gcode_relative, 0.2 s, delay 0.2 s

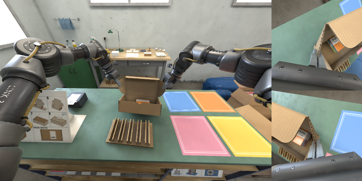R 680 -139 176, 6 36 -93, 56 -79 -26, 2. L 685 191 175, 6 -39 -92, -64 -72 27, 2. Base. Head 6 38. Camera 137 10 562, 78 8 -62, 10 -99 0

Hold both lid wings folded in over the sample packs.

T1 G91 G1 X-3.4 Y0.4 Z-0.6 A-0.2 B-8.0 C-0.1 S0.0
T2 G91 G1 X-3.7 Y-0.3 Z0.1 A-0.4 B-7.7 C-0.2 S0.5
